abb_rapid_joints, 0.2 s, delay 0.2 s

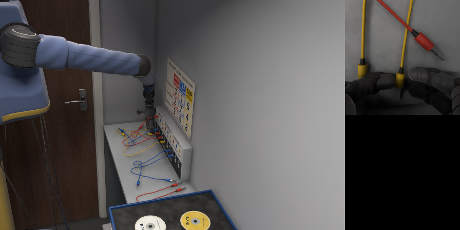R joints 75 -6 -118 54 -60 -2 84, 833 153 2, 7 -3 -100, 34 94 -1, 19, tips 0 -22 158, 15 19 159, -15 21 160. Torso joints 946. Base. Camera -64 -1661 1144, 45 77 -45, 88 -48 6
MoveAbsJ [75.4,-5.5,-118.2,54.3,-59.7,-1.6,83.9], vmax, fine, tool0;
g_MoveTo 19.5;
Set_thumb [0.0,-22.2,158.3];
Set_index [15.2,18.7,158.6];
Set_middle [-15.2,21.0,160.1];
Set_torso [945.7];
Set_base [0.0,0.0,0.0];

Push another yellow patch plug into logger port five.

MoveAbsJ [75.4,-5.5,-118.1,54.5,-59.7,-1.8,84.1], vmax, fine, tool0;
g_MoveTo 9.0;
Set_thumb [0.0,-17.1,159.3];
Set_index [15.2,13.8,159.9];
Set_middle [-15.2,13.9,160.2];
